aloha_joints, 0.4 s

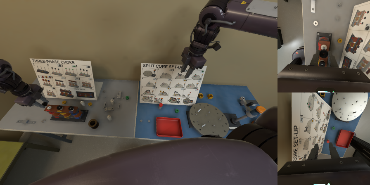R joints 136 61 -133 104 -84 20 36, 455 -355 313, 0 0 -100, -100 0 0, 33. L joints 99 53 -119 63 -72 15 -6, 546 460 164, 0 0 -100, 95 -30 0, 26. Torso joints 867. Base. Camera 126 -17 707, 55 -14 -82, -24 -97 0
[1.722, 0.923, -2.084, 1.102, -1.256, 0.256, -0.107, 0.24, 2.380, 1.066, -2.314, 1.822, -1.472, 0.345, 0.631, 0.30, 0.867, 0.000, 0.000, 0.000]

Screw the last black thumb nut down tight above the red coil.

[1.669, 0.907, -2.084, 1.062, -1.209, 0.261, -0.115, 0.16, 2.381, 1.067, -2.314, 1.823, -1.473, 0.344, 0.631, 0.30, 0.867, 0.000, 0.000, 0.000]
